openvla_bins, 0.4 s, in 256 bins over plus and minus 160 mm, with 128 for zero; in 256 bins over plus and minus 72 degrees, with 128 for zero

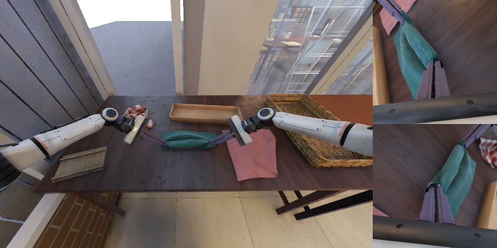R 127 94 613, -75 47 47, -38 -88 28, 3. L -114 94 614, 75 48 45, -39 88 -27, 3. Base. Head 0 45. Camera 533, 0 -71 -70

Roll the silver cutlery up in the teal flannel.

127 126 130 84 155 155 10 129 125 131 85 101 102 0 128 128 128 128 128
